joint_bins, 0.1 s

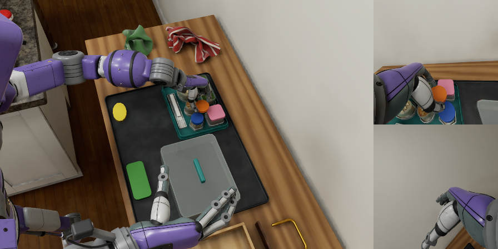R joints 67 68 -6 139 -128 67 -53, 461 -208 1378, 64 75 -13, 76 -64 7, 96, tips 15 -12 123, 21 106 124, 4 106 125, -13 107 122. L joints 72 38 -49 81 37 -61 66, 658 211 959, 17 -34 -92, -91 -42 -1, 29, tips 15 -15 124, 15 -72 125, 6 -45 63, -10 -42 56. Torso joints 479. Base. Camera 361 -394 1897, 20 49 -85, 95 -32 4

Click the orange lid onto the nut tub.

128 128 128 128 128 128 128 255 128 128 128 128 128 128 128 128 128 128 128 128 124 133 129 129 133 132 122 36 128 128 128 128 128 128 128 128 128 128 128 128 128 128 128 128
